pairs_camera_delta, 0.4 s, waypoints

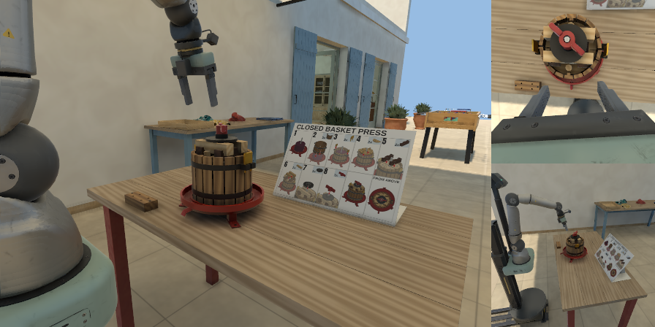R -122 -171 756, 13 87 48, 84 16 -52, 80. Base. Camera 361, 1 -97 -23

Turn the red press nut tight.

done
